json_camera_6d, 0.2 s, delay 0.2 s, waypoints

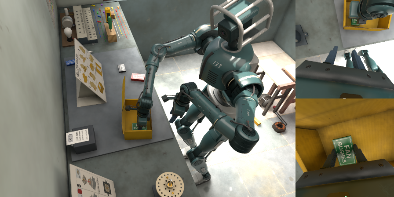R -51 162 1361, -20 67 72, -5 -74 67, 51. L 121 90 1185, -27 61 74, 13 -74 66, 44. Base. Camera 1148, 2 -67 -74
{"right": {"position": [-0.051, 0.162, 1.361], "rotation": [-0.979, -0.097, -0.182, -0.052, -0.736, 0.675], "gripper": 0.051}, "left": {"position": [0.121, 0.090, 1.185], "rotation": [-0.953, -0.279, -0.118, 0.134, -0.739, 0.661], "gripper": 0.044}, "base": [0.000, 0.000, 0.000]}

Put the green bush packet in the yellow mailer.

{"right": {"position": [-0.051, 0.164, 1.364], "rotation": [-0.978, -0.102, -0.180, -0.047, -0.738, 0.673], "gripper": 0.042}, "left": {"position": [0.120, 0.091, 1.185], "rotation": [-0.952, -0.280, -0.124, 0.132, -0.740, 0.659], "gripper": 0.044}, "base": [0.000, 0.000, 0.000]}
